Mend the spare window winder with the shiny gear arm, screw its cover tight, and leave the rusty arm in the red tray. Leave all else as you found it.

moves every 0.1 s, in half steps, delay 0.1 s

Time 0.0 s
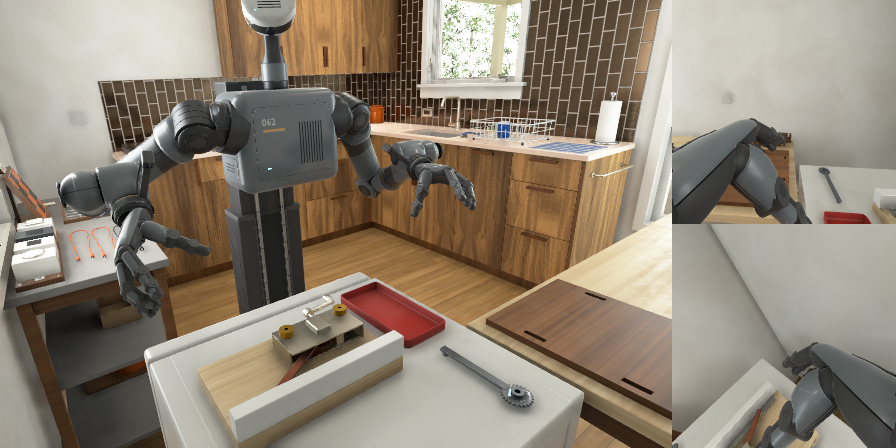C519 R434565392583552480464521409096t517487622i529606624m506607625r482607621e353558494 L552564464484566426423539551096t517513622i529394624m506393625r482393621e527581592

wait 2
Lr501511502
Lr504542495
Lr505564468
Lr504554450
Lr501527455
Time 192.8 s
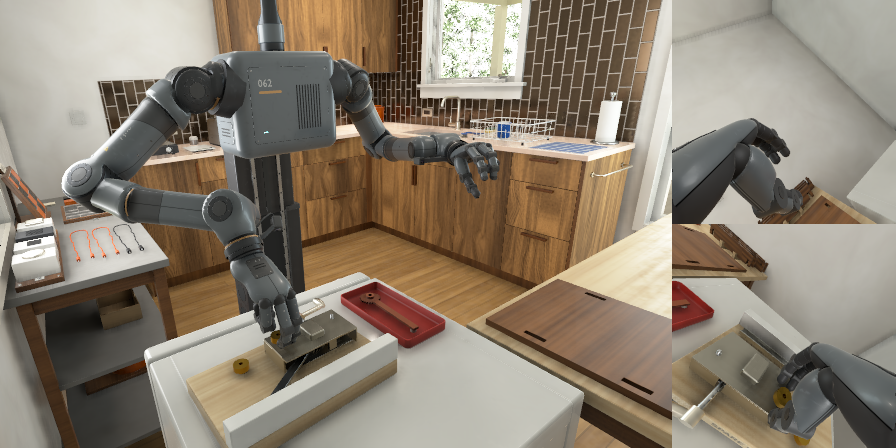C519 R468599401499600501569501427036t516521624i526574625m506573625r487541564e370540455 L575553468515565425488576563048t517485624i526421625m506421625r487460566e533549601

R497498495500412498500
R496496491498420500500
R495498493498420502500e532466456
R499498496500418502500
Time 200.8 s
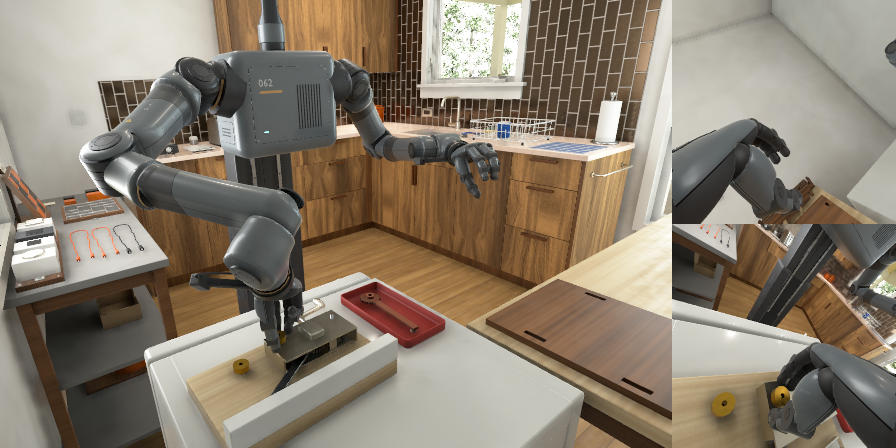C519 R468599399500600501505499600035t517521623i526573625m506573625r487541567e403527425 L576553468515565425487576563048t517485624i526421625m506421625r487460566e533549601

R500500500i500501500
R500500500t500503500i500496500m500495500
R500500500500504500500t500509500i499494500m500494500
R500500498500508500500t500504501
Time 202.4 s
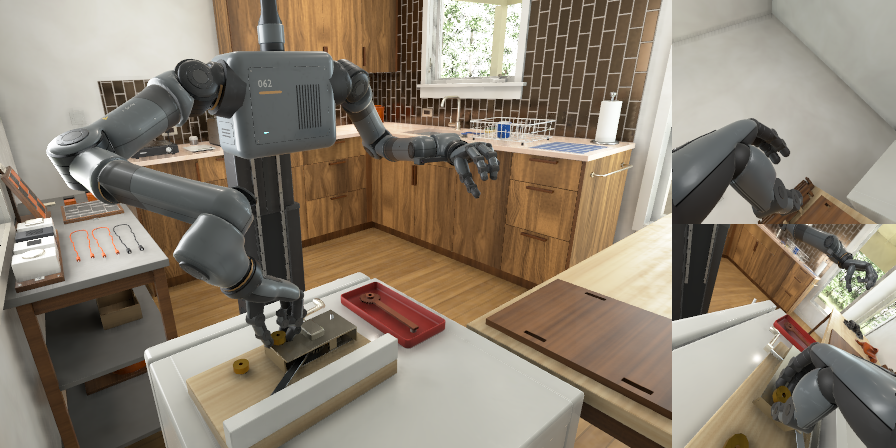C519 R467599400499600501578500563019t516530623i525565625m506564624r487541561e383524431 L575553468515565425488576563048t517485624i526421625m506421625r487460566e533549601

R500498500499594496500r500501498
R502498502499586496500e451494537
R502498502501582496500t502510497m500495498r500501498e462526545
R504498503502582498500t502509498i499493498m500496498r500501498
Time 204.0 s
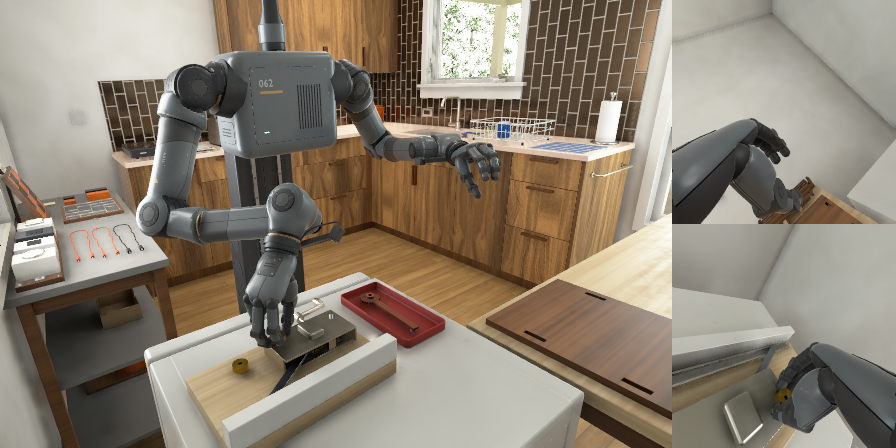C519 R469599400500600500456500410016t518531623i525561623m506566625r486543556e401565465 L576553468515565425487576564048t517485624i526421625m506421625r487460566e533549601

hold
hold
hold
Rt500510498
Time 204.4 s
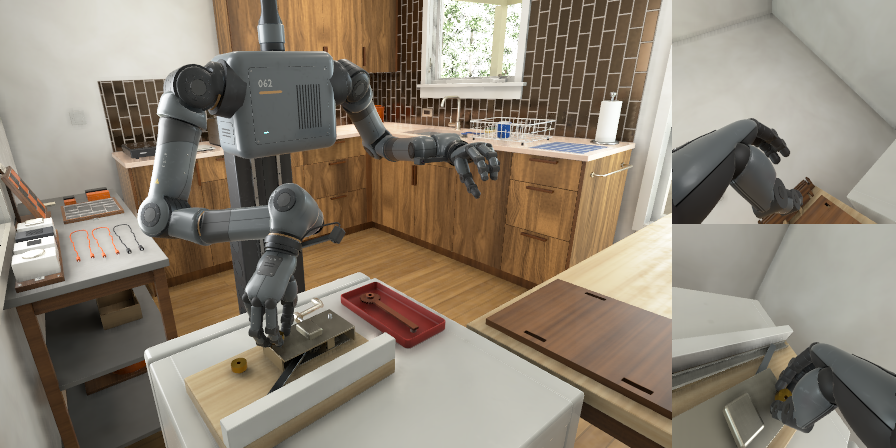C519 R468599400499600500456500410015t518531623i525560624m506566625r486543556e401565465 L576553468515565425488576563048t517485624i526421625m506421625r487460566e533549601

R498500500500496500500t500505499i500499500m500496499
Rt501500500i500501500m500501500
R498500500500496498500t500499500
R498498502500494498500t500499500i500502500m500502500
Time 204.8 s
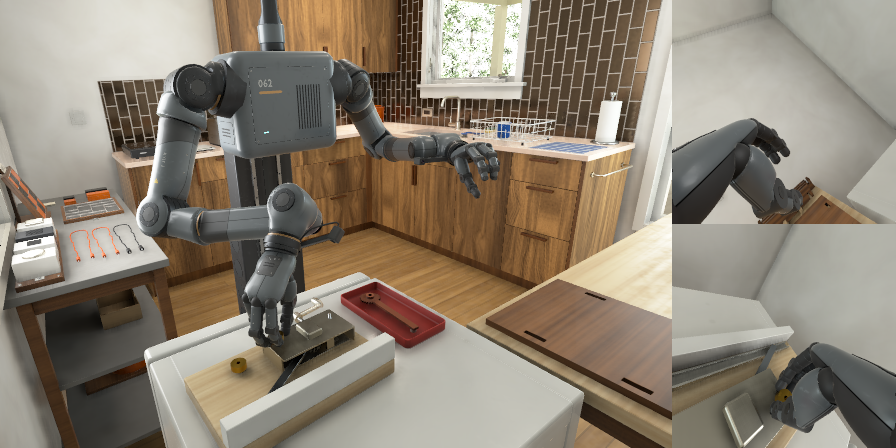C519 R468599400499600500457500410017t518530623i525561624m506567625r486543556e400564464 L576553468515565425488576563048t517485624i526421625m506421625r487460566e533549601

R498498502500484500500t500498500i500503500m500502500
R498500502500472500500t500497500i500504500m500503500
R495500503500466500500t499493500i501509501m500505500r500498504
R495502503500464500500t498492500m500503500r500499505
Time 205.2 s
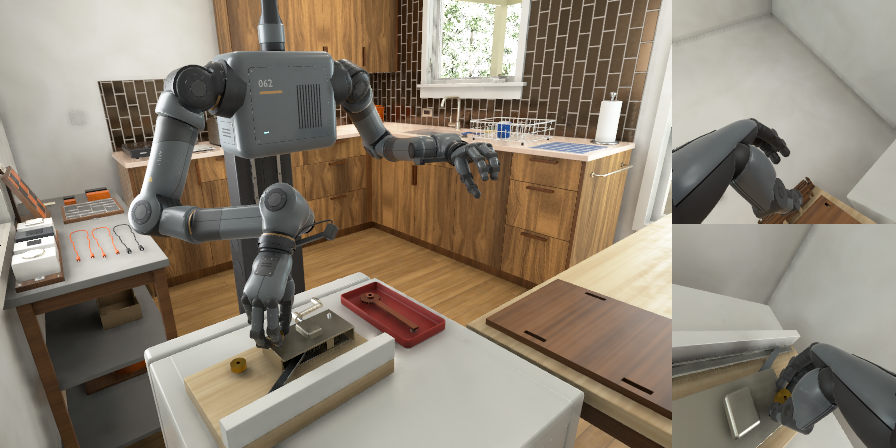C519 R467599400500600501474501403025t518526623i525566624m506570625r486543557e394563465 L576553468515565425488576563048t517485624i526421625m506421625r487460566e533549601

R498502502500476500500t499495500r500499505
Rt499498500r500499506
hold
Rr500499504
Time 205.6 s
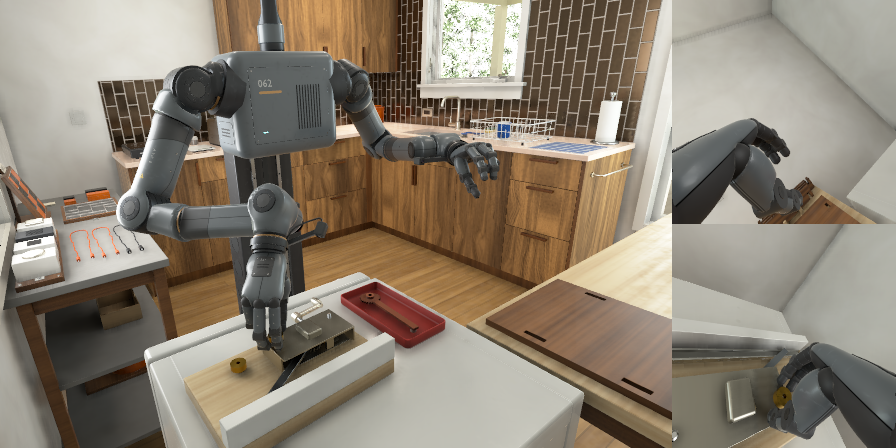C519 R467600400500600501485501401034t517521623i526571625m506572625r487541563e390561465 L575553468515565425488576563048t517485624i526421625m506421625r487460566e533549601

Rt500503500i500497500m500496500r500499503
R498500500t500505500i499494500m500494500
Rr500500501
R498500500500502500500t500504500i499494500m500494500
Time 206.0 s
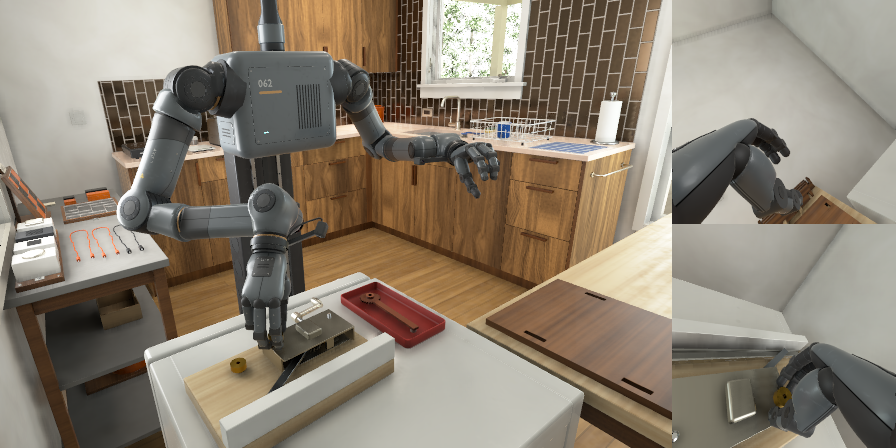C519 R467600400500600501485501401027t517524623i525568625m506568625r487540567e390561465 L576553468515565425488576563048t517485624i526421625m506421625r487460566e533549601

Rt500504500
hold
R500500502500502500500t500499500m500498499
Rt501516495i499490497m500490496r500500498
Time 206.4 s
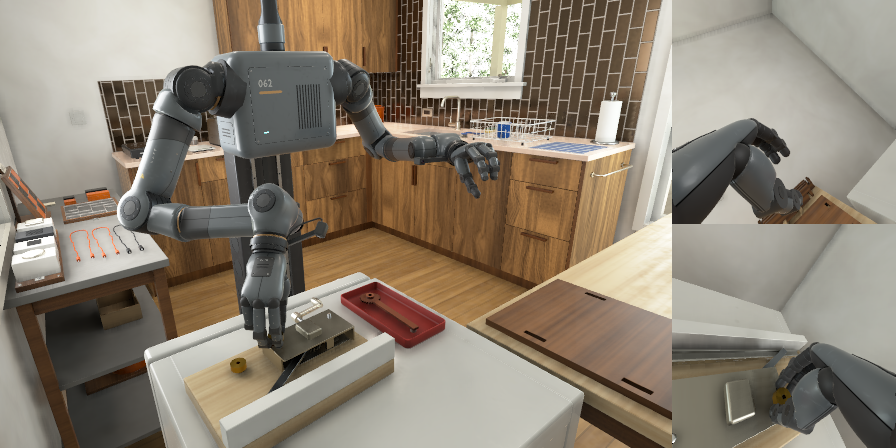C519 R467599400500600501484501401021t517527624i525564625m506565626r487540567e390561465 L576553468515565425488576563048t517485624i526421625m506421625r487460566e533549601

R500500500500502500500t503531488i499482494m500483492r500500497
R500500500500504500500t504536484i498480492m500481490e501498494
R500498502500508500500t504532486i499482493m500483492r500500497
R498498500500512500500t505530488i499483494m500484493r500500497
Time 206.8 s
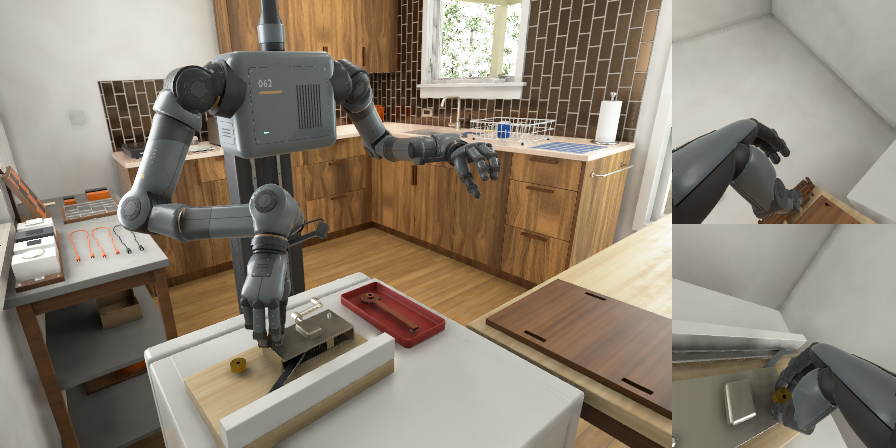C519 R467600400500600501481501402016t516530623i525562625m506563624r487540564e391561465 L576553468515565425488576563048t517485624i526421625m506421625r487460566e533549601

R498498500500514500500t504525491i499486495m500486494
R498498502500516500500t504521493i499488496m500488495r500500497
R498500502500518500500t504515496i499491498m500491497r500500497
R498500502500512500500t504511497i499493498m500493497
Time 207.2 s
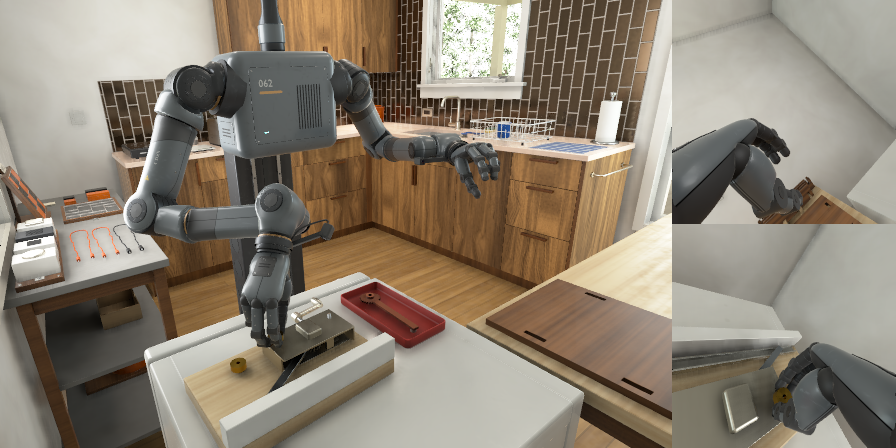C519 R467600400500600500469500405017t514529623i525562625m506563625r487540560e395563465 L576553468515565425488576563048t517485624i526421625m506421625r487460566e533549601

Rt505508498i500495498m500494498r500501497
Rt505506499i500496498m500495498
Rt505505500i500496499m500496499
R500500502500502500500t504509498i499494499m500494498r500501500
R500500500500510500500t504516496i499490498m500491497
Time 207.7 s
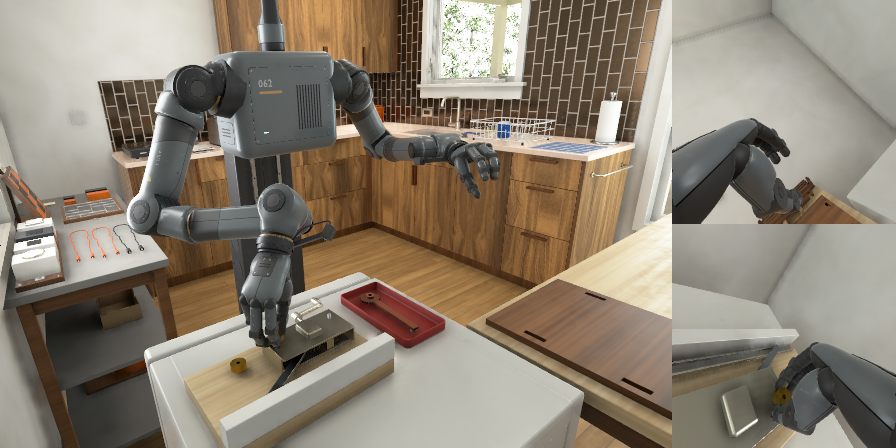C519 R467599400500600500468500405019t516528623i525563625m506563625r487541557e395563465 L576553468515565425488576563048t517485624i526421625m506421625r487460566e533549601

R500500500500518500500t503518494i499489496m500491496r500501500
R500500500500522500500t503515496i499491497m500493497
R500500500500524500500t504511497i499493497m500495498r500501499
R502500500500524500500t505510498i499494498m500496498 L500500502
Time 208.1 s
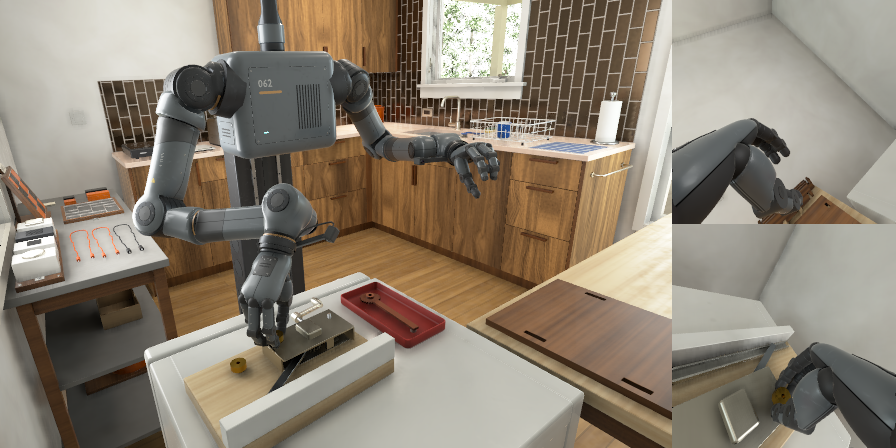C519 R467599400500600500458500409018t515528623i525563625m506562625r487542557e399564465 L576553468515565425488576563048t517485624i526421625m506421625r487460566e533549601

R500500500500522500500t506510498
R500500500500514500500t506514496i499493498m500494497 L500500500
Rt504517495i499491497m500491496
Rt502517495
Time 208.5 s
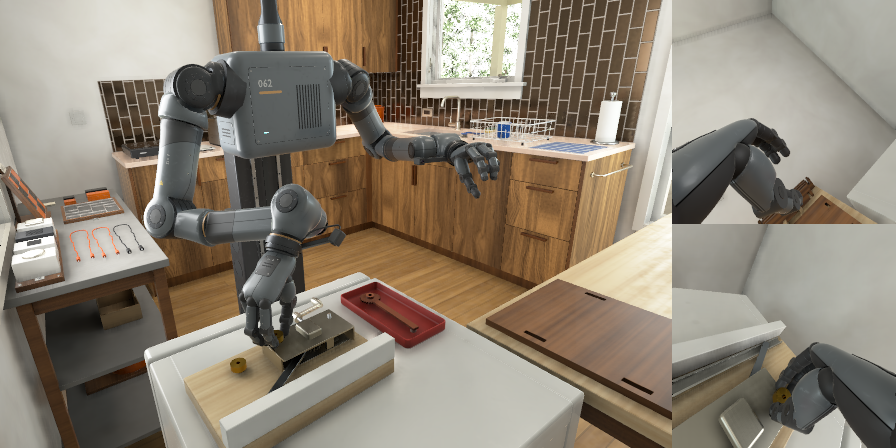C519 R467599400500600500445500417017t519529623i525562624m506563625r486543557e404566466 L576553468515565425488576563048t517485624i526421625m506421625r487460566e533549601

Rt502520494i499489497m500489496
Rt502526490i499486495m500486494
R498500502500504500500t505540480i498479491m500479489
R498500502502510500500t505543477i498477490m500477488
R498500502502520500500
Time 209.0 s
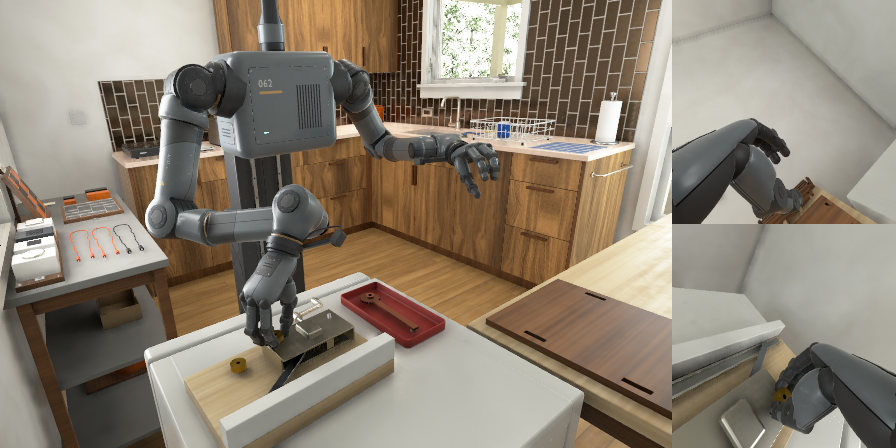C519 R467599400500600500443500418015t519530623i525561624m506563624r486543557e404566466 L576553468515565425488576563048t517485624i526421625m506421625r487460566e533549601

R498500502500526500500t505541479m500477489
R498500502500530500500t505537482i498481492m500480490e527502497
R498500502500528500500t505532486i499484494m500482492
R497500504500518500500t506526490i499489496m500485494
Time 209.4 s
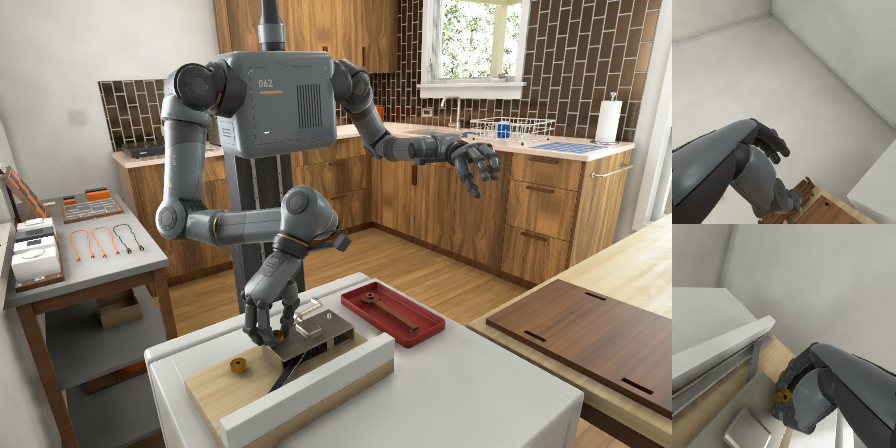C519 R467599400500600500429500429015t515530623i525560624m506564625r486543557e410567465 L576553468515565425488576563048t517485624i526421625m506421625r487460566e533549601

Rt506519494i499492498m500488496
Rt507515495i500495498m500489496
R498502502t506513497i500496499m500491497
Rt504509498i500497499m500493498
Rt500504500i500499500m500498500
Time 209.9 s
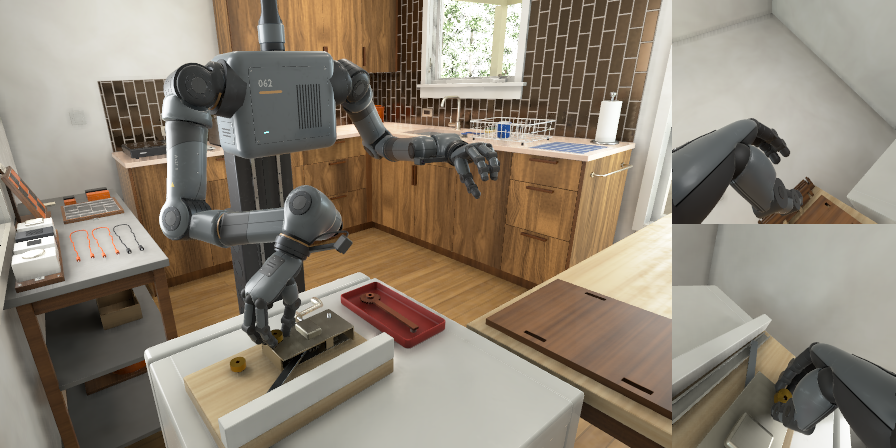C519 R467599400499600500426499433017t516528623i525560624m506564625r486543557e412567465 L576553468515565425488576563048t517485624i526421625m506421625r487460566e533549601

R498500502502498498500t499500500i500501500m500501500
Rm500502500
R498498500500496500500t499499499i500502500m500502500
R500492500t499498499i500503500m500502500
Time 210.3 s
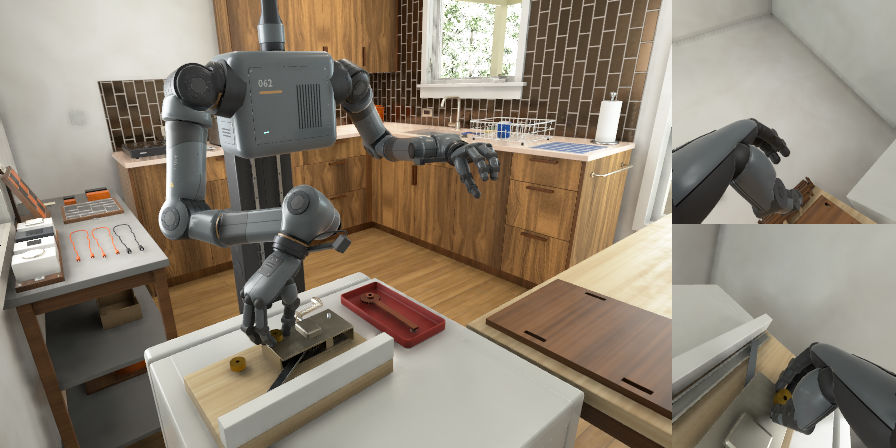C519 R467599400500600501427501432020t516527624i525561624m506566625r486543557e411567465 L576553468515565425488576563048t517485624i526421625m506421625r487460566e533549601

R498484500500498500500t500496499i501507500m500505500r500499501
R496476499500488500500t501492500i501510500m500508499r500499505
R491472496498474500500t501495500i501509500m500506499r500497507
R483474494498456500500r500498507
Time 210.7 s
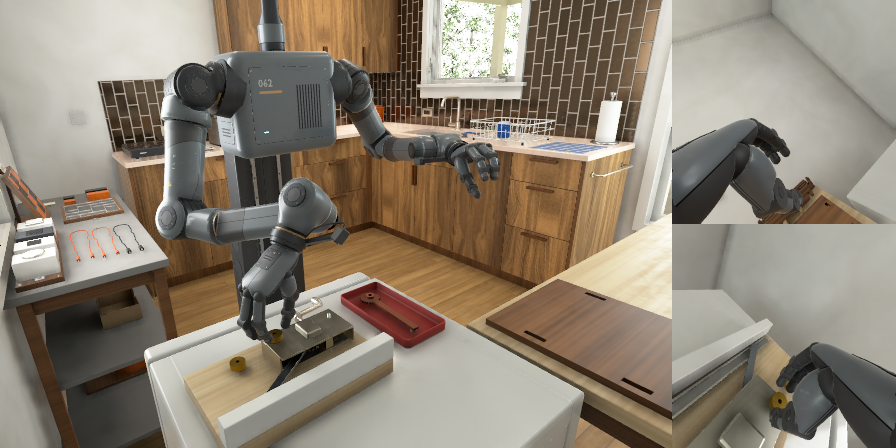C519 R466595400500600500434500425035t516520623i526571624m506573625r487541561e408566465 L576553468515565425488576563048t517485624i526421625m506421625r487460566e533549601

R475480491500436502500t501500501r500499505
R469490490500420502500r500500503e386464497
R468496489500408500500r500500502
R468500489500404500500
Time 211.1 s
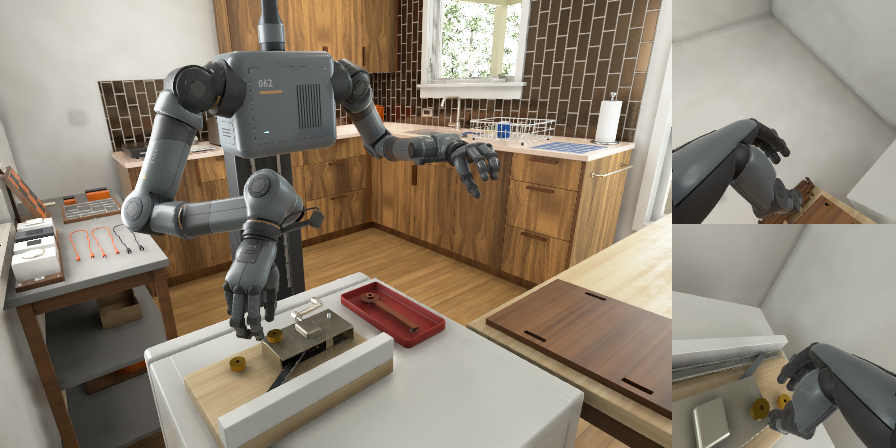C519 R460592398499600501485501401036t517520624i526573624m506573624r487540566e386559465 L576553468515565425488576563048t517485624i526421625m506421625r487460566e533549601

R466500489498402500500
R466500489498404500500
R468504489500408500500e414398480
R474512488500424500500e439404471
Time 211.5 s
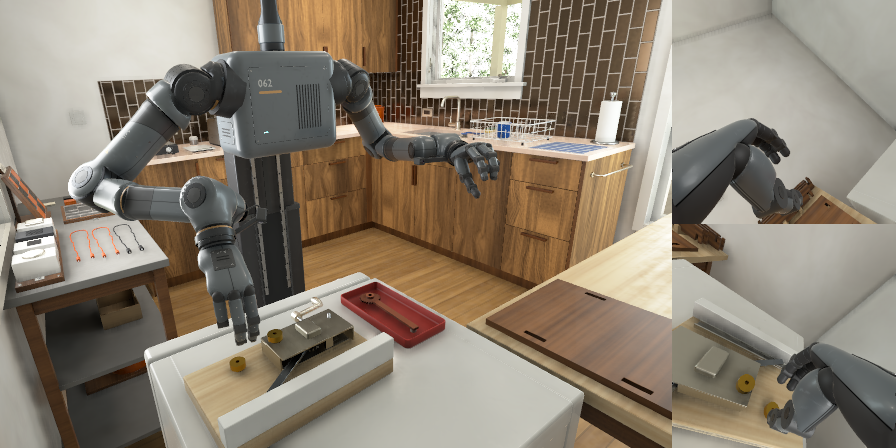C519 R453593396499600501546501411036t517520624i526573624m506573624r487540566e368546465 L576553468515565425488576563048t517485624i526421625m506421625r487460566e533549601

R478520487498440498500e463422472
R486528491498460498500e484456480
R491532494500480500500
R496528499500492500500
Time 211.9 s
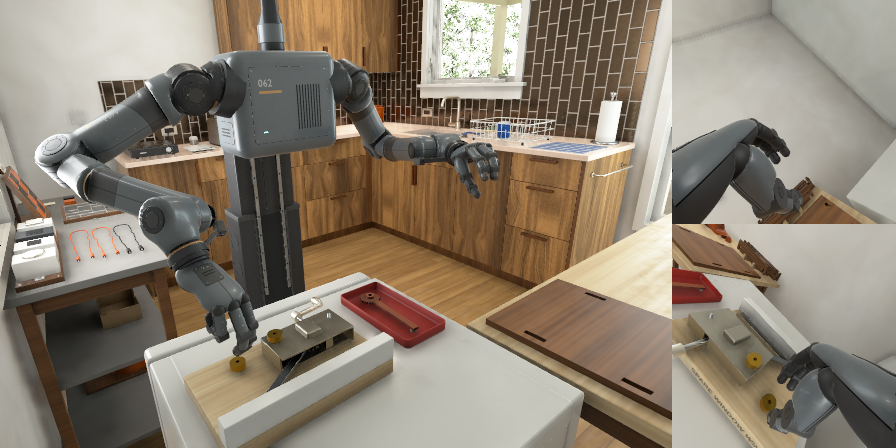C519 R449599394499600500577501437036t517520624i526573624m506573624r487540566e359530459 L576553468515565425488576563048t517485624i526421625m506421625r487460566e533549601

R498518500
R498512500
R500504500
hold
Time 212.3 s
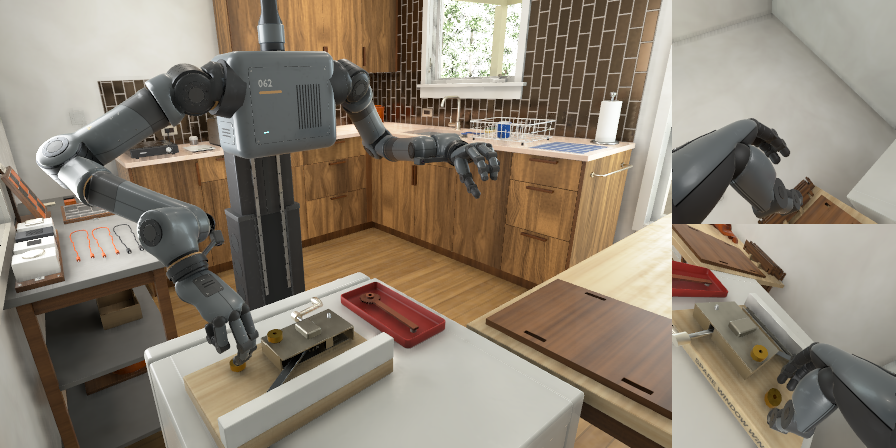C519 R449602394500600500578500437036t517520624i526573624m506573624r487540566e360531459 L576553468515565425488576563048t517485624i526421625m506421625r487460566e533549601

hold
R504504501
R506510501
R506518501
R504524501
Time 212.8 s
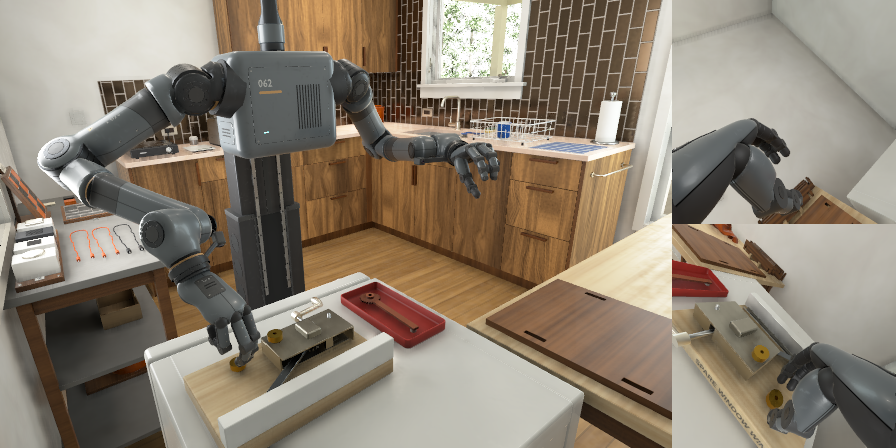C519 R450603394500600500578500437036t517520624i526573624m506573624r487540566e361533459 L576553468515565425488576563048t517485624i526421625m506421625r487460566e533549601

R502522500
R500514500
R498506498
hold
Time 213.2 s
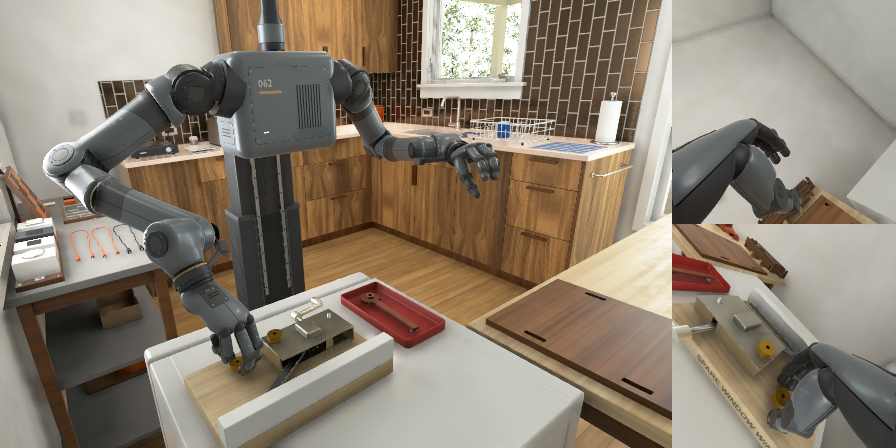C519 R450607394500600500578500437036t517520624i526573624m506573624r487540566e362535460 L576553468515565425488576563048t517485624i526421625m506421625r487460566e533549601

R500500500
hold
Rt500504500i500498500m500498500
Rt500506500i499492500m500492500
Ri499490500m500489500
Rt500505500i500495500m500495500
